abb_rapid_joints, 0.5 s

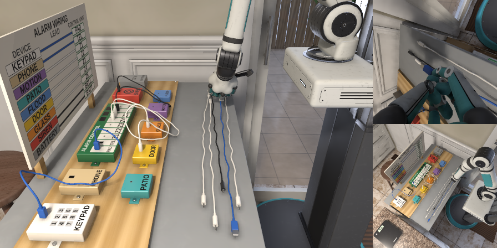R joints -2 29 142 -82 39 27, 380 -144 898, 5 -62 -78, 60 64 -47, 17, tips 0 32 89, 6 -5 143, -4 -9 126, -6 4 143, 18 4 104. Torso joints 734. Base. Camera 459 944 1377, 4 -87 -49, -100 -4 -1
MoveAbsJ [-2.0,29.3,142.0,-81.6,38.7,26.9], vmax, fine, tool0;
g_MoveTo 16.6;
Set_thumb [0.0,32.0,88.5];
Set_index [5.9,-4.9,142.7];
Set_middle [-4.0,-8.9,126.3];
Set_ring [-6.0,3.8,143.1];
Set_little [17.6,4.4,103.8];
Set_torso [733.8];
Set_base [0.0,0.0,0.0];

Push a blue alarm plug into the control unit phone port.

MoveAbsJ [-7.3,11.4,135.1,-50.2,45.6,1.4], vmax, fine, tool0;
g_MoveTo 21.1;
Set_thumb [0.0,27.8,100.1];
Set_index [-6.8,2.8,132.7];
Set_middle [-12.0,-16.4,112.1];
Set_ring [5.1,-5.2,133.2];
Set_little [20.3,6.6,94.2];
Set_base [-0.1,0.0,0.0];
